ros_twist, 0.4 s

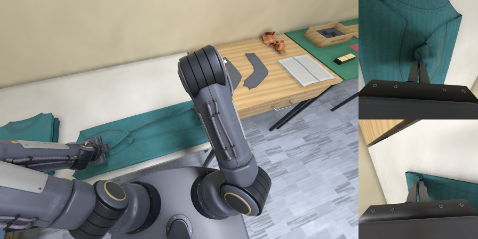R 510 -170 24, 70 13 -71, -69 -13 -71, 5. L 320 310 41, 46 9 -88, 87 16 47, 4. Base. Camera 40 -8 689, 51 -7 -86, -13 -99 0

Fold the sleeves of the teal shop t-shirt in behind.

right_twist: {linear: {x: 0.003, y: -0.005, z: -0.003}, angular: {x: 0.00, y: 0.00, z: 0.00}}
right_gripper: {position: 0.006}
left_twist: {linear: {x: 0.002, y: -0.004, z: 0.001}, angular: {x: 0.00, y: 0.00, z: 0.00}}
left_gripper: {position: 0.000}
cmd_vel: {linear: {x: 0.000, y: 0.000}, angular: {z: 0.000}}
